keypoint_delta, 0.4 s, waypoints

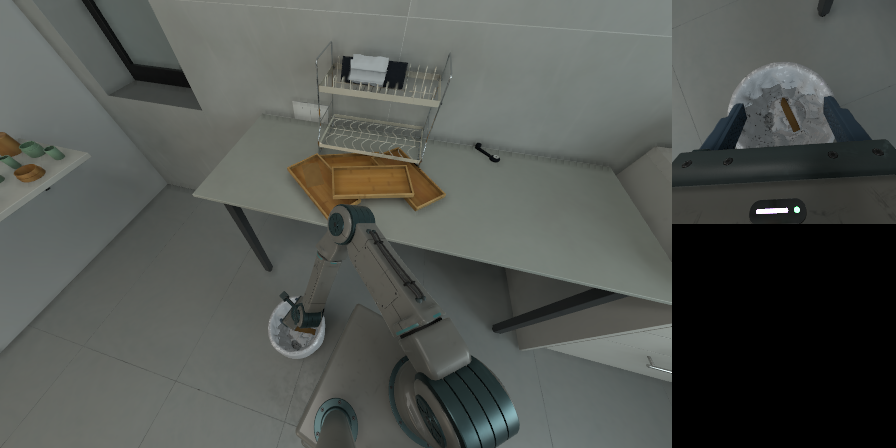R -184 942 237, -44 85 29, 55 0 84, 86. Base. Head 29 55. Camera 1415, 0 82 58, 100 0 0

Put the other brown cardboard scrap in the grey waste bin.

R500357492477470585529471538 B500500500 E499500
